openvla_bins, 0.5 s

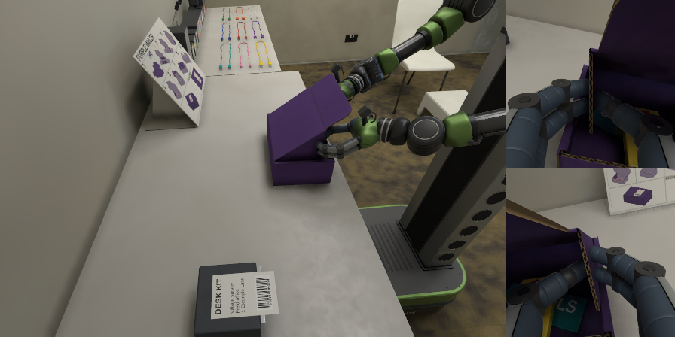R 157 -207 871, -95 25 19, -1 -62 78, 0, tips 0 -7 141, 12 6 145, -12 9 144. L 172 -59 714, -94 30 14, -13 -73 67, 0, tips 0 8 142, 12 -7 142, -12 -6 144. Base. Camera 571, -3 -73 -68

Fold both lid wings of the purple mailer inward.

129 129 130 128 125 131 0 128 120 133 128 139 134 128 135 131 129 129 129 128 126 129 0 128 128 128 128 128 128 128 128 128 128 128 128
